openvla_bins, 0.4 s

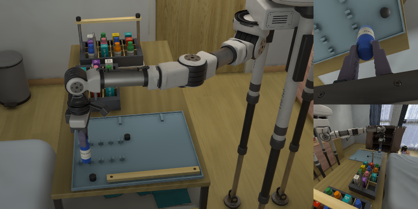R -235 114 1267, -1 82 58, -1 58 -82, 23. Base. Camera 959, 0 -82 -58

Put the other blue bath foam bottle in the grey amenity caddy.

118 69 162 128 94 105 46 128 128 128
